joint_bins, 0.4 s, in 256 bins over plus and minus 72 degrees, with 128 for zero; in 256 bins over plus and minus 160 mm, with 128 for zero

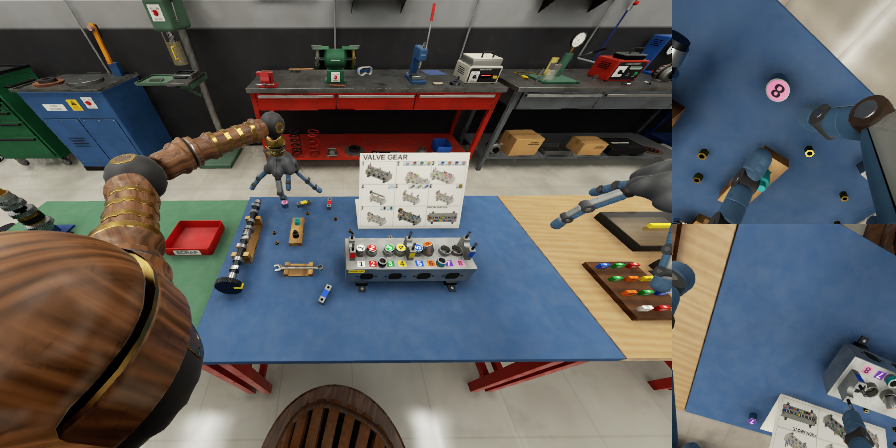R joints 69 101 -80 98 103 -98 -59, 653 -455 302, 0 0 -100, 0 100 0, 195, tips 0 -110 179, 146 0 157, 0 109 179, -146 0 157. L joints 58 87 -91 78 88 -88 -144, 757 492 96, -1 -1 -100, 96 27 -1, 43, tips 0 32 179, 146 0 157, 0 -31 178, -144 0 159. Torso joints 266. Base. Head 20 46. Camera 113 28 692, 65 24 -72, 35 -94 0

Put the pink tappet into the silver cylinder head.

128 128 128 128 128 128 128 255 128 128 128 128 128 128 128 128 128 128 128 128 128 126 127 122 126 129 122 56 128 128 128 128 128 128 128 128 128 128 128 128 130 128 128 128 128 128
